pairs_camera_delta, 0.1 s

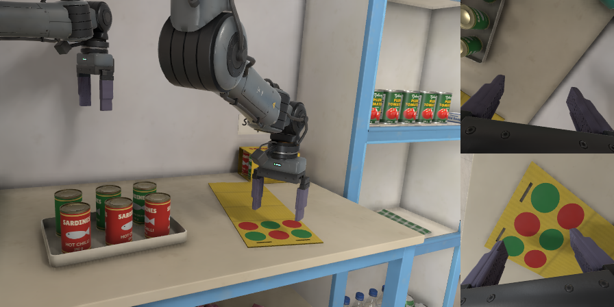R 107 125 860, -7 97 22, -86 -17 49, 94. L -341 -126 962, -6 97 22, -73 -19 65, 94. Base. Camera 361, 6 -97 -22

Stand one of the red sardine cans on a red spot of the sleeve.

R: position x=+0 y=+12 z=+3 rotation rx=+0.0 ry=+0.1 rz=+0.0 | L: position x=+0 y=+0 z=+0
